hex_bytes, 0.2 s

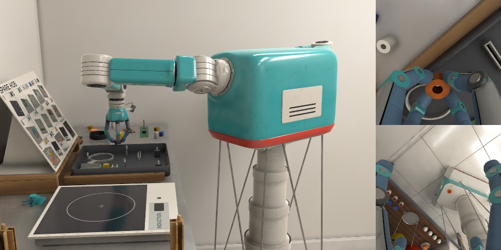R 316 368 1892, 0 100 -1, 24 -1 -97, 126, tips 0 -73 123, 72 0 123, 0 72 123, -72 0 123. L -267 427 1517, 0 100 0, 98 0 17, 22, tips 0 16 123, 18 0 123, 0 -19 123, -18 0 122. Base. Camera 1296, 0 24 97, 100 0 0

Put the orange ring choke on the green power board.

8008008008008008000008008008008008008008008008008008008006547D780080B7FA9BBF28800800800800800800800800800800800800800800800
